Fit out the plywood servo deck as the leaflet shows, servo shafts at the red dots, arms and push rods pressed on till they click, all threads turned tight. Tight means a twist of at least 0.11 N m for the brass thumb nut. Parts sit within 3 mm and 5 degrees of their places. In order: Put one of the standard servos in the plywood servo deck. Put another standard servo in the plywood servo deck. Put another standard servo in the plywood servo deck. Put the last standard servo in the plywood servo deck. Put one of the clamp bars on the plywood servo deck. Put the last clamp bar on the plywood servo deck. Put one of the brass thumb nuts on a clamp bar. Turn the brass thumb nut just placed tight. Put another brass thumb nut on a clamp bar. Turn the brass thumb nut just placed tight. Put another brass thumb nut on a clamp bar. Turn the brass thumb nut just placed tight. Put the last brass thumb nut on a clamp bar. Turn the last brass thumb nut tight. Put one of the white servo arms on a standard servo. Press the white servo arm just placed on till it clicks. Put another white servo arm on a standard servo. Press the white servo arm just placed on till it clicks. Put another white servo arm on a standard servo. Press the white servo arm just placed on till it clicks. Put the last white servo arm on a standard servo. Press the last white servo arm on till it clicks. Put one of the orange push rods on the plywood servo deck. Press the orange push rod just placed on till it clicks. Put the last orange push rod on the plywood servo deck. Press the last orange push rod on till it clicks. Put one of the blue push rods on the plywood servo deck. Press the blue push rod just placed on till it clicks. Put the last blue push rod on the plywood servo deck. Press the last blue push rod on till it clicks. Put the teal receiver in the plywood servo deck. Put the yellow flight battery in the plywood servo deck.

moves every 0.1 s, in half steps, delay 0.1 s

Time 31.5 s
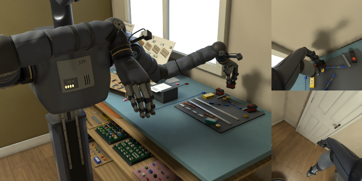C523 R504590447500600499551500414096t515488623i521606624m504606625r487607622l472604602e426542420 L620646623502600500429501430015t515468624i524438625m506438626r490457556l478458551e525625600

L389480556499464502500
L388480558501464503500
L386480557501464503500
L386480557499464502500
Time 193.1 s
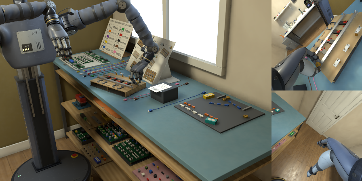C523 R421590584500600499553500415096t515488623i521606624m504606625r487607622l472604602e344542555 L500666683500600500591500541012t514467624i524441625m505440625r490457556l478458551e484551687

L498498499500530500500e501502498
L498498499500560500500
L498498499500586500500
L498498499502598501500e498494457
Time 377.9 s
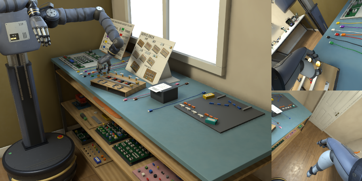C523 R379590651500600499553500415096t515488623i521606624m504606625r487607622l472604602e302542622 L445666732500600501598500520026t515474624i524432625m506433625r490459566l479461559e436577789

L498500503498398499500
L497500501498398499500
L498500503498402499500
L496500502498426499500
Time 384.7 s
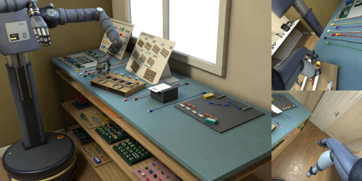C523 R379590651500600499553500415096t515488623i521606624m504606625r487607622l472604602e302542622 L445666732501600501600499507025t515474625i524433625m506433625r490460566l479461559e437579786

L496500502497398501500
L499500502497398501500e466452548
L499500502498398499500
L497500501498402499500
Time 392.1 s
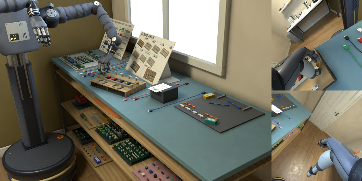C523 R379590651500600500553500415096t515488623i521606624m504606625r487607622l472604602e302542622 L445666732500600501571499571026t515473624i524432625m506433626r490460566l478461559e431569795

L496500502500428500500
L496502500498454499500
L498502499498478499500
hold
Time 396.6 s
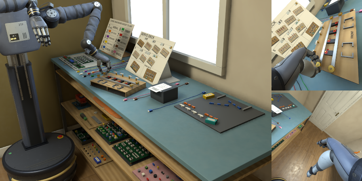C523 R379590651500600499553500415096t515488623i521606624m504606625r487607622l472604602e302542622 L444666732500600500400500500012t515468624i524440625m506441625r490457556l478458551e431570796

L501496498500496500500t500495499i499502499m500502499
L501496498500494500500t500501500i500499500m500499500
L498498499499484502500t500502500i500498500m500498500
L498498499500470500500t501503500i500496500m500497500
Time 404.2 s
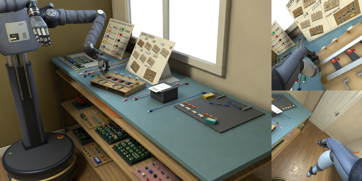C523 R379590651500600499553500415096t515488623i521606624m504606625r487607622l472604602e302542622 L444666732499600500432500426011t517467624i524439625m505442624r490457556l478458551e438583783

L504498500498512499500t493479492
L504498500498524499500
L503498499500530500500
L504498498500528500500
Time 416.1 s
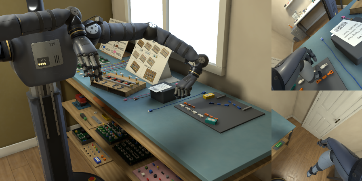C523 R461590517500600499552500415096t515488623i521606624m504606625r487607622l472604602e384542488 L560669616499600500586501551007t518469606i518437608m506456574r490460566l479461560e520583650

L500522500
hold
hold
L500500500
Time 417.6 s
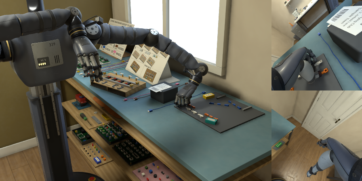C523 R461590517500600499552500415096t515488623i521606624m504606625r487607622l472604602e384542488 L560680617499600500585501553006t518468606i518437608m506456574r490460566l479461560e521591645

Lt500501501e502498492
hold
hold
hold
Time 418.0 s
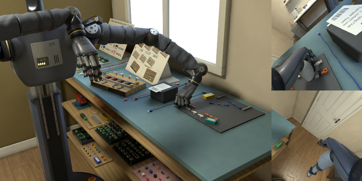C523 R460590517500600499552500415096t515488623i521606624m504606625r487607622l472604602e384542488 L560680617501600500585499553006t518468606i518437608m506456574r490460566l479461560e521590645

Lt499497501i500504500
Lt499496501i500505500
Lt500496501i500505500
L498510499t500496500i501505500
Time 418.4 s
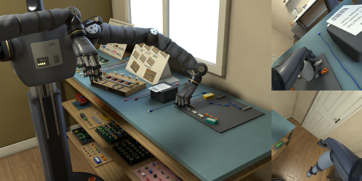C523 R460590517500600499552500415096t515488623i521606624m504606625r487607622l472604602e384542488 L560680617501600500585499553003t517467606i518441608m506456574r490460566l479461560e521590645

Lt500501499i500501499
Lt501499499i501503498m500500499r500500499l500500499
Lt501497498i501504497m500500497r500500497l501500497
Li501503498
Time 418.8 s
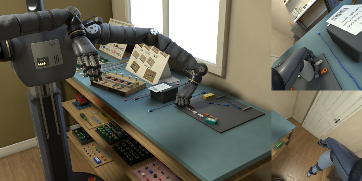C523 R460590517500600499552500415096t515488623i521606624m504606625r487607622l472604602e384542488 L560680617501600500585499553002t518467606i519443608m506456574r490460566l478461559e521590645

Li500504498m500500497r500500497
Li500504499m500500497r500500497l501500497
Lm500500497
Lm500500497r500500497
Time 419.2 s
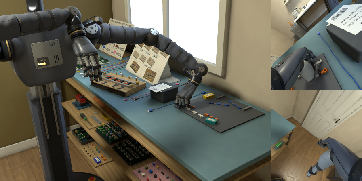C523 R460590517500600499552500415096t515488623i521606624m504606625r487607622l472604602e384542488 L560680617500600500585500553001t518466606i518443608m506456570r490460562l479461556e521590645

Lm500500497r500500497l500499498
L498506499
L498502499i501504498m500500497r500499498
L498498499
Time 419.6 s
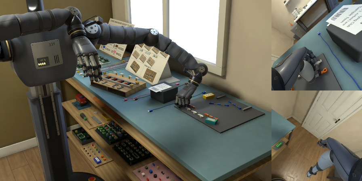C523 R460590517500600499552500415096t515488623i521606624m504606625r487607622l472604602e384542488 L560680617500600500585500553001t518466606i518443608m507456567r491460559l479460553e521590644

L498490499500500500500l500499499
L500474500r499499499
L500460500t499499500i500503499
L497448501m500500501r499499501l500500501
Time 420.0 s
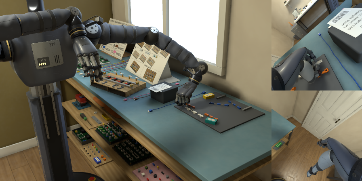C523 R461590517500600499552500415096t515488623i521606624m504606625r487607622l472604602e384542488 L560677617500600500585500553001t518466606i519443608m507456565r490459558l479459552e521588646

L494440499500498500500m500500502r500500502
L484440492500496500500l500501502
L466450486499492502500m500500502
L443464475499488502500
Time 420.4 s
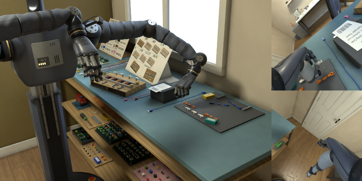C523 R461590517500600499552500415096t515488623i521606624m504606625r487607622l472604602e384542488 L557665616500600500584499554001t517466606i518443608m507456566r490459560l478460554e519580652

L422476467500482500500
L406486459500478500500
L398492457499478502500
L406496459499480502500
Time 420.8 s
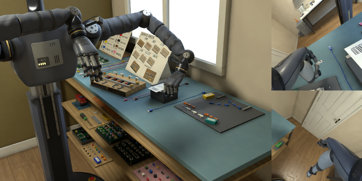C523 R461590517500600499552500415096t515488623i521606624m504606625r487607622l472604602e384542488 L540660608501600500576499565001t517466606i518443608m507456567r490459560l478460554e513569662

L420498466499482502500t500497499i501504498
L443500475499486502500t500496499i501505498m500500499l501499499
L463500484497490501500i501504498r500499499
L481500493t501497499
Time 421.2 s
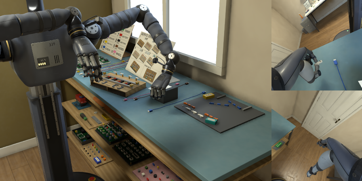C523 R460590517500600499552500415096t515488623i521606624m504606625r487607622l472604602e384542488 L525660601500600500568500574001t517466606i519443609m507456567r490459560l479459554e510562665

L494500499500498500500
Lm500500501r500500501l500501501
hold
Lr500501501
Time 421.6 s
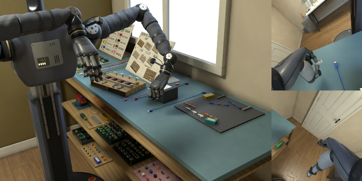C523 R461590517500600499552500415096t515488623i521606624m504606625r487607622l472604602e384542488 L524660601500600500566500575001t518466607i519443608m507456567r490458560l479459554e509561666

hold
B498500500
B493500500
B485500500
B477500500
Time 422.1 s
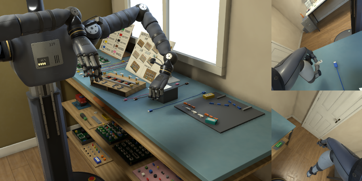C523 R460590518500600500552500415096t515488623i521606624m504606625r487607622l472604602e383542489 L523660602500600500567500575001t518466607i519443608m507456567r490459560l478460554e508561667

B469500500
B462500500
B455500501
B449500501
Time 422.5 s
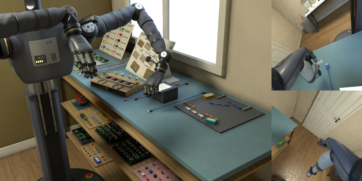C523 R454590529500600500552500415096t515488623i521606624m504606625r487607622l472604602e376542500 L517660612500600500567500575001t518466607i519443608m507456567r490459560l478460554e502561678

B444500501
B439500500
B435500500
B431500501
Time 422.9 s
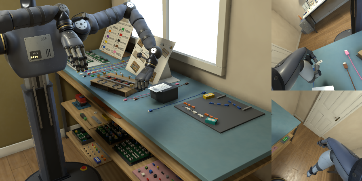C523 R441590549500600500552500415096t515488623i521606624m504606625r487607622l472604602e364542520 L504660633500600500566500575001t518466607i519443608m507456567r490459560l478460554e489561698

B429500501
B428500501
B428500501
B428500501
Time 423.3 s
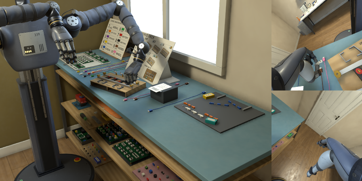C523 R426590575500600499553500415096t515488623i521606624m504606625r487607622l472604602e349542546 L488660659500600500566500575001t518466607i519443608m507456567r490459560l478460554e473561724

B430500500
B432500500
B435500501
B440500501
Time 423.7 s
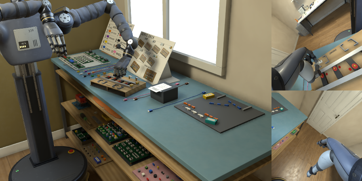C523 R410590601500600499553500415096t515488623i521606624m504606625r487607622l472604602e333542572 L472660685500600500566500575001t518466607i519443608m507456567r490459560l478460554e457561750

B445500500
B450500500
B456500500
B463500501
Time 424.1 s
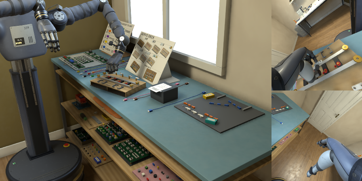C523 R397590622500600499553499415096t515488623i521606624m504606625r487607622l472604602e320542592 L460660706500600500566500575001t518466607i519443608m507456567r490459560l478460554e445561771

B470500501
B478500500
B486500500
hold
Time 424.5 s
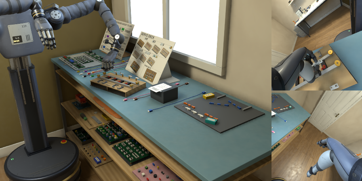C523 R390590634500600499553499415096t515488623i521606624m504606625r487607622l472604602e314542604 L452660718500600500566500575001t518466607i519443608m507456567r490459560l478460554e437561782

hold
hold
hold
hold
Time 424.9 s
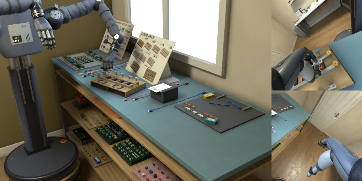C523 R390590634500600499553500415096t515488623i521606624m504606625r487607622l472604602e313542605 L452660718500600500566500575001t518466607i519443608m507456567r490459560l478460554e437561784

hold
hold
hold
L503504499
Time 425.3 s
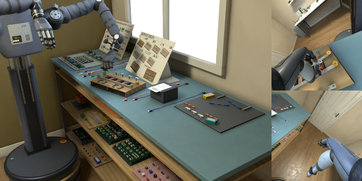C523 R389590634500600499553500415096t515488623i521606624m504606625r487607622l472604602e313542605 L452660719500600500566500575001t518466607i519443608m507456567r490459560l478460554e437561783

L503506499
L502512501500502500500
L503520502
L503524499
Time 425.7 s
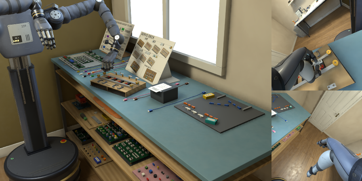C523 R389590634500600499553500415096t515488623i521606624m504606625r487607622l472604602e313542605 L452661718500600500566500575001t518466607i519443608m507456567r490459560l478460554e437562783

L503522499
L500516500
L500510500
L500504500
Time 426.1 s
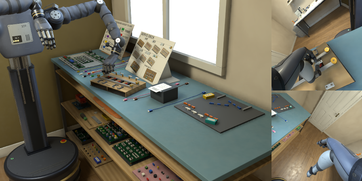C523 R390590634500600499553500415096t515488623i521606624m504606625r487607622l472604602e313542605 L453666719500600500567500575001t518466607i519443608m507456567r490459560l478460554e439565781

L500500500501500498500
hold
hold
hold
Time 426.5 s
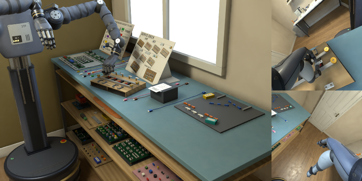C523 R390590634500600499553500415096t515488623i521606624m504606625r487607622l472604602e313542605 L453667719501600500567499575001t518466607i519443608m507456567r490459560l478460554e439565781

L498502499500502500500
L498504499501502498500
L499506497504502498500
L499508497504502498500
L499508497
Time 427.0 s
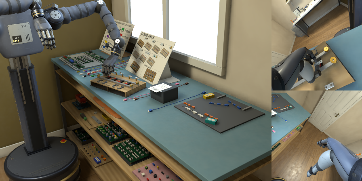C523 R390590634500600499553500415096t515488623i521606624m504606625r487607622l472604602e313542605 L453667718502600501567498574001t518466607i519443608m507456567r490459560l478460554e440565781

L498508499
L498508499
L498508499500502500500t499498499m500500501
hold
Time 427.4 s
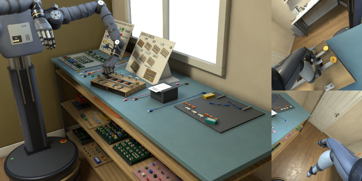C523 R389590634500600499553500415096t515488623i521606624m504606625r487607622l472604602e313542605 L453669718502600502568497573001t518466606i519443608m507456567r490459560l478460554e440566780

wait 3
Lt500497499m500500499
Lt500496499m500500498r500499499l500499499
Lt500496498i501504497r500499498
Li501504498m500500498l500499498
Lt500497499l500500499
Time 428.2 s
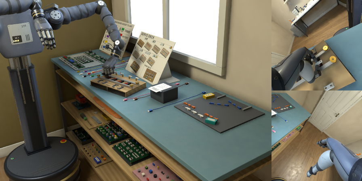C523 R390590634500600499553500415096t515488623i521606624m504606625r487607622l472604602e313542605 L453669718502600502568497573001t518467607i519444608m507456567r490458559l478459554e440567780

Lt500499500i500501500m500500501r500500501l500500501
Lt500501500i500499500m500500501
Lt500503500i499497500
Lt500504501i499496500
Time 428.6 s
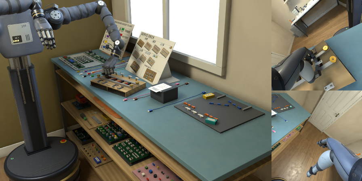C523 R389590634500600499553500415096t515488623i521606624m504606625r487607622l472604602e313542605 L453669718502600502568497573002t518467607i519443608m507456567r490458559l478459554e440567780

L500500500t500505500i499495500
Lt499504501i499495500m500500504r500501503l501501502
Lt500500499m500500505r500502503l501502503
Lm500500506r500502504l501501503
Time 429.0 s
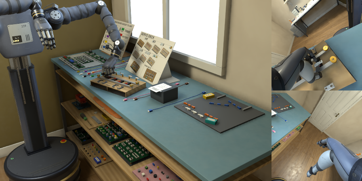C523 R389590634500600499553500415096t515488623i521606624m504606625r487607622l472604602e313542605 L453669718502600502569497573010t518472607i518438608m507456567r490458560l478459555e440567780

L499494502t500498499r500501503l500501503
L501488503m500500503
L508486510499500502500t500499500r500500502l500500502
L516490517496500502500
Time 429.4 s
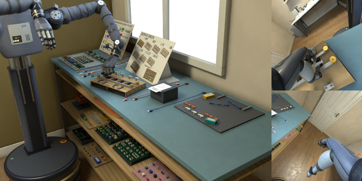C523 R390590634500600499553500415096t515488623i521606624m504606625r487607622l472604602e313542605 L453668718502600502568497573009t517471606i518436608m507456573r490460565l478461558e440566780

L516502519496500502500
L512514514498500503500
L506520506
L502524504
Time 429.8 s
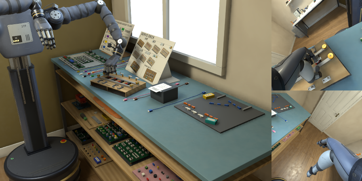C523 R389590634500600499553500415096t515488623i521606624m504606625r487607622l472604602e313542605 L456668721500600500568500573009t518470606i518436608m507456574r490460566l479461559e440566780

L502526504
L504526505
Li499498505
L505524508i499497506
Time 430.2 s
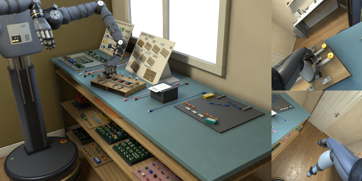C523 R389590634500600499553500415096t515488623i521606624m504606625r487607622l472604602e313542605 L455669721499600499568501573008t518470606i518438604m507456574r490460566l479461559e441567780

Li499496507
Li498496508
Li498495509
Li498495509
Li498494509
Li498493509
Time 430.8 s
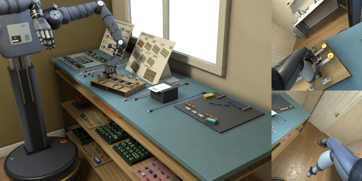C523 R388590634500600499553500415096t515488623i521606624m504606625r487607622l472604602e313542605 L455669721499600499568502573007t518470606i518438605m507456574r490460566l479461559e441567780

Li498492509
L505522508
L504518505
L502508504501500498500i498492508
L501494503
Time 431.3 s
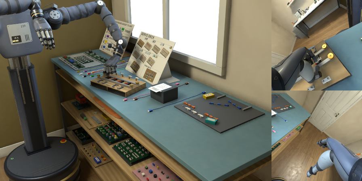C523 R389590634500600499553500415096t515488623i521606624m504606625r487607622l472604602e313542605 L455668721499600499568502573008t518470606i518438607m507456574r490460566l479461559e440567780

L502474504500502500500i498492506
L506454509500504500500i498493503
L517438522500508500500i500502497
L527432537501512498500i502505494
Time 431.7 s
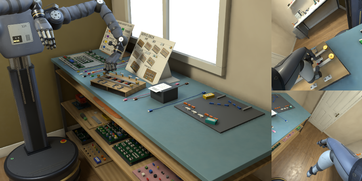C523 R390590634500600499553500415096t515488623i521606624m504606625r487607622l472604602e313542605 L457663722499600498569502572012t518470606i516430614m507456574r490460566l479461559e438563782

L533438546501512498500i502506494e482484517
L535450547500512500500e483488516
L529466537500510500500
L519478523502506501500
